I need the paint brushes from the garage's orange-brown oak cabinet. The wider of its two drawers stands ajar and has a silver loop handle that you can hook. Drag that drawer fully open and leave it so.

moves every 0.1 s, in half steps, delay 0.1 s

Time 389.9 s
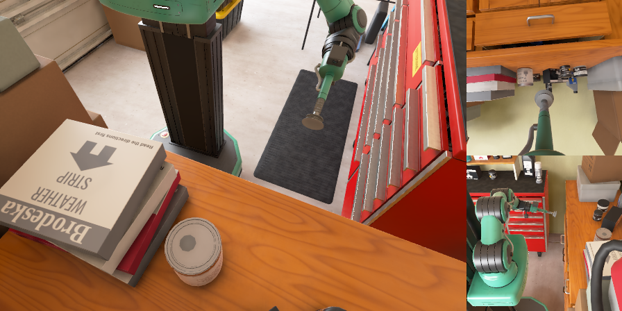C554 R544595337462531413592500460040e510523416

R498504500
R496514500e500518500
R496526498e500532500
R498536498e502542500
R500542498e504546498
R498544500e504546500
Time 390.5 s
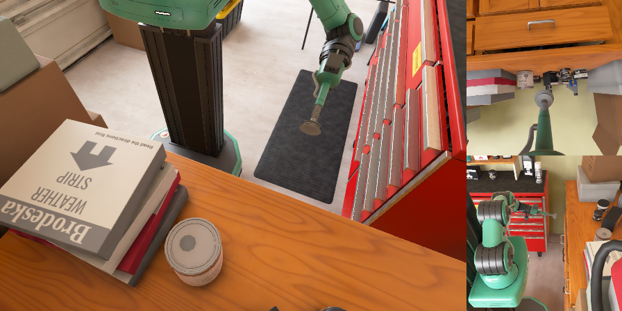C554 R544601337462531413592500461040e510531416

R496540500e502544500
R496534500e500540500
R498534500e500538500
R498534500e502538500
R498532500e502538500
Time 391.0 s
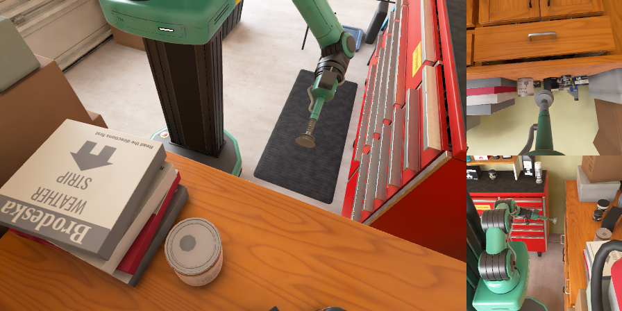C554 R544611337462531413592500461040e510541416

R498532498e500538500
R498530498e500538500
R496534498e500538500
R496532500e500536500
R496532500e500536500
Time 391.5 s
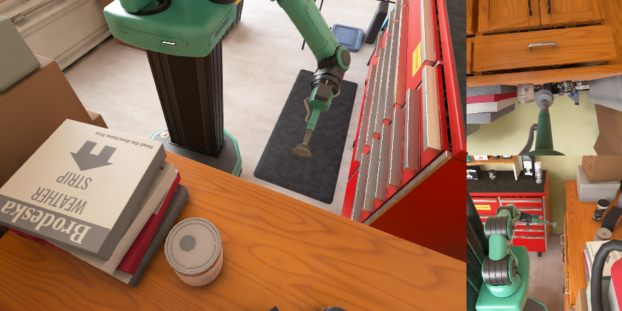C554 R544620337462531413592500461040e510549416

R498528500e500534500
R498528500e502534500
R498528500e502534500
R498528500e502534500
R498528500e500534500
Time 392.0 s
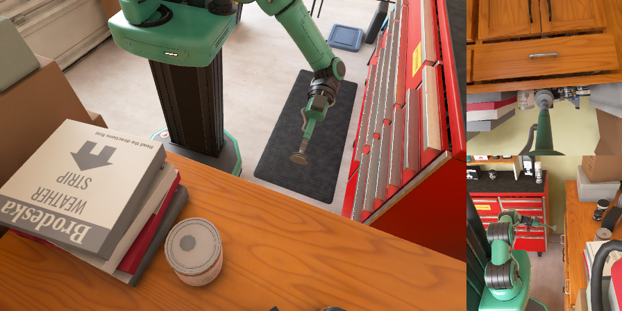C554 R544628337462531413592500461040e510557416

R498528498e500532500
R498526498e500532500
R496528498e500532500
R496526500e500532500
R498526500e502530500
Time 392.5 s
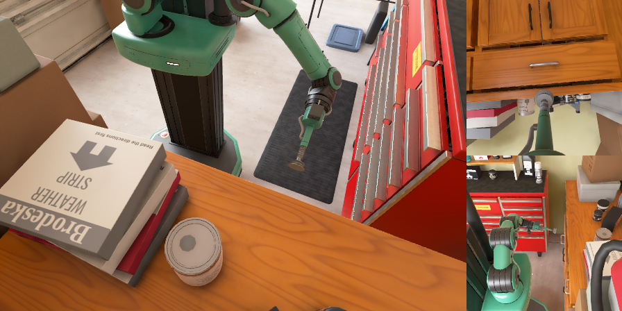C554 R544635337462531413592500461040e510564416

R498522500e502526500
R498518500e502522500
R498514500e500520500
R498516500e500522500
R498518500e500524500
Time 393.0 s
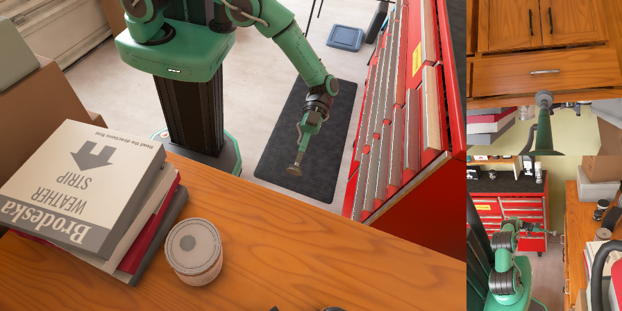C554 R544641337462531413592500461040e510570416

R498520498e502524500
R498516498e502522500
R496514500e500520500
R498514500e500520500
R498512500e500516500
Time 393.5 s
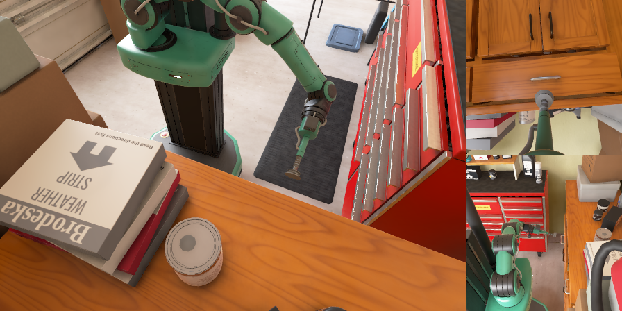C554 R544646337462531413592500461040e510575416

Re500510500
Re500506500
hold
hold
hold
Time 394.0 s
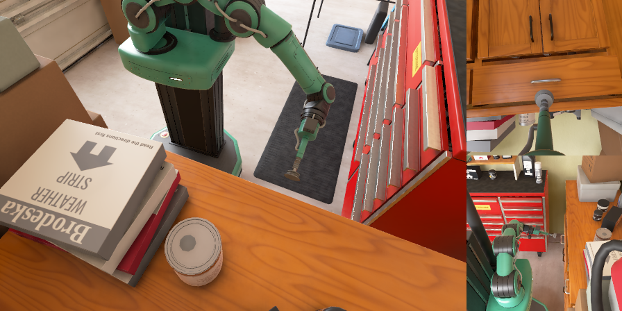C554 R544647337462531413592500461040e510576416

R493502487
R490506471
R484508455502500498500
R482510447
R480508445
R482510451
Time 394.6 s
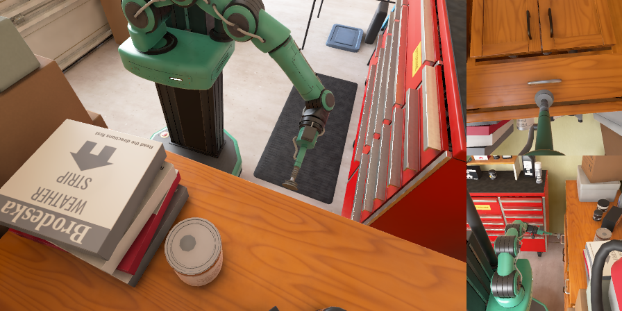C554 R541649327462532413592500460040e508577410

R485510465
R490514477
R495520488
R496526496
R496524498
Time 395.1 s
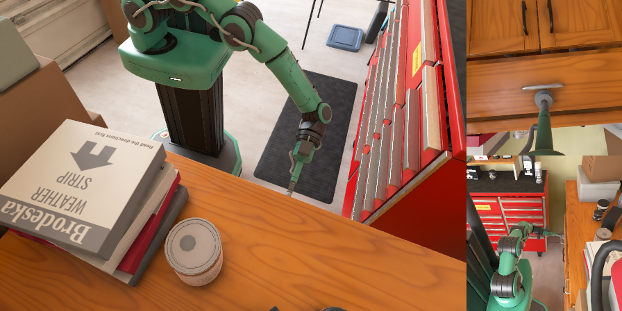C554 R539653320462531413592500460040e508582406

R496520500
R498516502
R500510504
R503504508
R505500516
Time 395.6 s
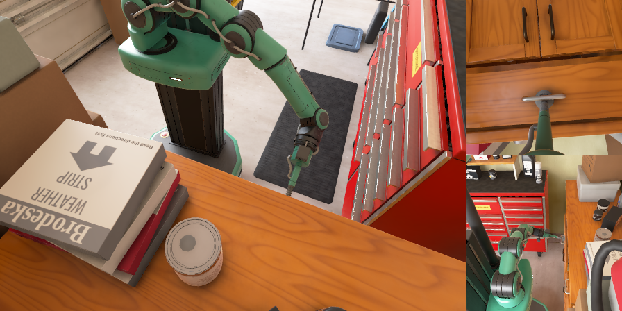C554 R539658321463531413592500460040e508585407

R510498529
R518498545
R525498564
R530498576
R533498584
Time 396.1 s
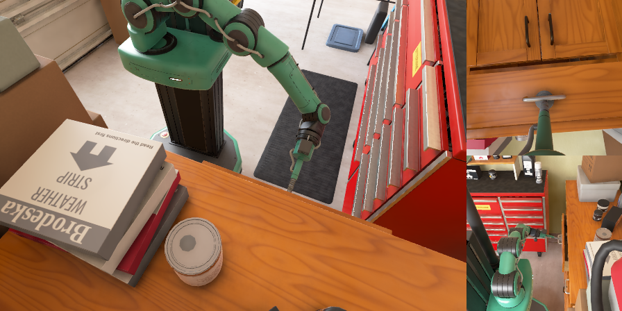C554 R543658330463531413592500460040e511585413

R533498582
R528498572
R521498557
R513498539
R508496525
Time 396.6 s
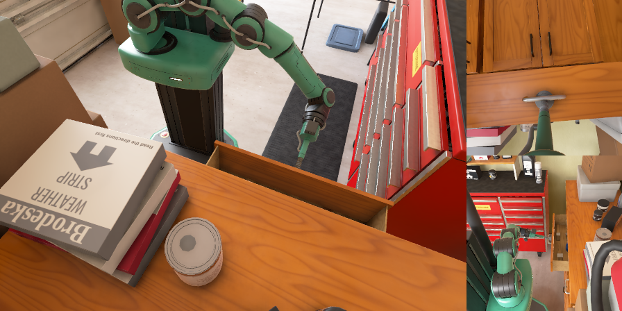C554 R550658346463531413592500460040e514587421

R503490514
R498480506
R498464504
R500452504
R502452506512500495500
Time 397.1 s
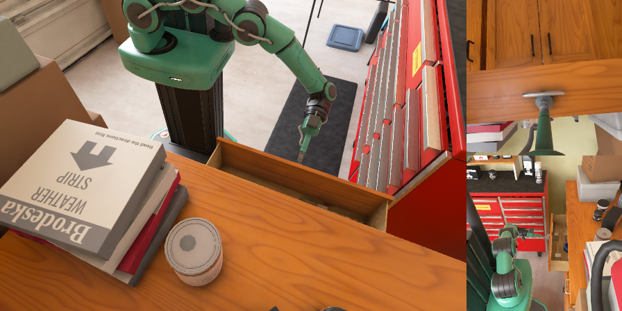C554 R551653349463531413592500461040e514581422

R503456510523500490500
R501456508531502487500e475422492
R496458502531502487500
R495456492533500485500
R491460485535500485500
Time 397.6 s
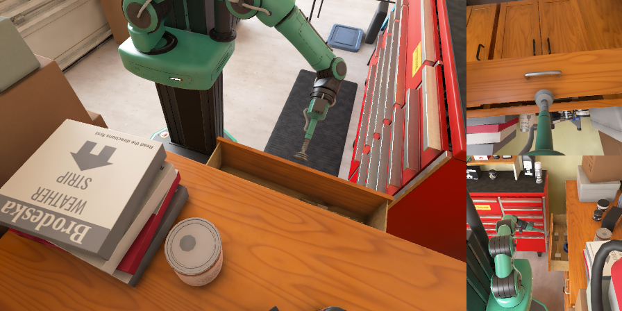C554 R551642350467552422592500461040e507560420

R486468471535502487500
R481482461533502487500
R480496455533500485500
R478508456533500485500
R481522459529500488500
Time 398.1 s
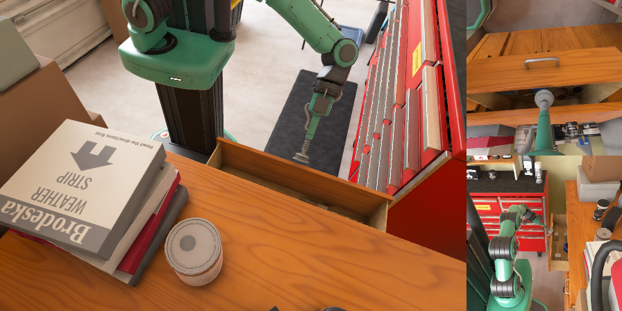C554 R548637342475577442592500461040e498547410

R485532465527500488500
R490542479523500490500
R495544490519500490500
R498540504
R501528512504500498500
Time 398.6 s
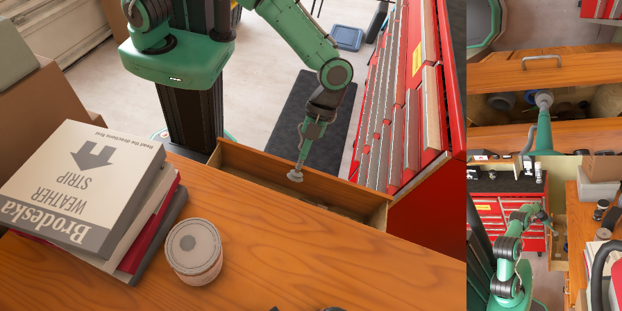C554 R545646335483590459592500460040e496550402

R503516516
R505504516
R508500523
R513498535
R520500555
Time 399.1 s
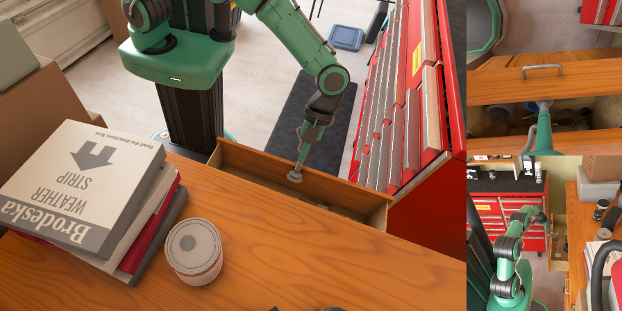C554 R547649339483590460592500460040e498550404

R526502570
R531502582
R533502586
R533502590
R533502588
